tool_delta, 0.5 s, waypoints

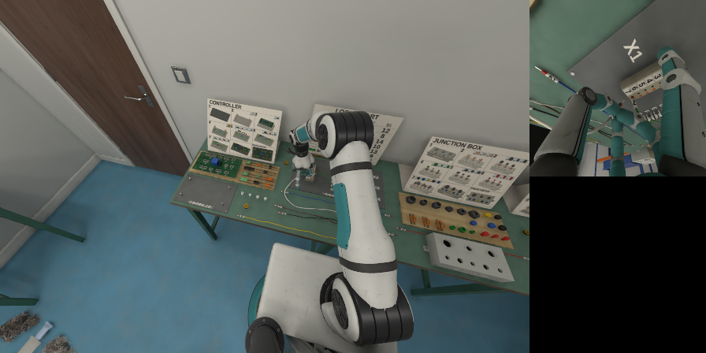R 215 835 564, 25 96 -15, 94 -28 -20, 1, tips 0 -8 132, 89 -29 145, 4 4 129, -7 9 134, -89 -29 145. Base. Camera 1760, 0 83 55, 100 0 0

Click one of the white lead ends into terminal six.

R527511495536480446499t500509492i500500500m497497497r507491492l499500500 B500500500
